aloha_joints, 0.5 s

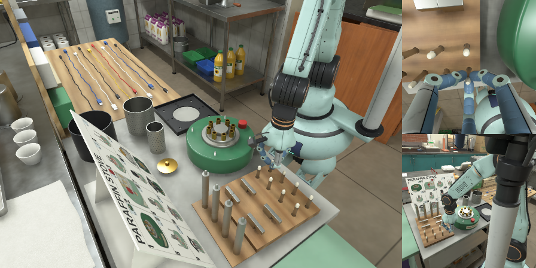R joints -24 6 128 -7 38 157, 306 144 58, -1 0 -100, -62 -79 1, 5, tips 0 -12 144, 8 5 144, -9 5 144. Torso joints 216. Base. Camera 789 478 627, -43 -64 -64, -83 56 0
[-0.423, 0.099, 2.229, -0.115, 0.663, 2.746, 0.04, 0.000, -0.012, 0.144, 0.008, 0.005, 0.144, -0.009, 0.005, 0.144, 0.216, 0.000, 0.000, 0.000]

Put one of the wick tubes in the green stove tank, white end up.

[-0.425, 0.084, 2.223, -0.112, 0.684, 2.744, 0.00, 0.000, -0.005, 0.142, 0.001, 0.000, 0.140, -0.001, 0.001, 0.140, 0.216, 0.000, 0.000, 0.000]
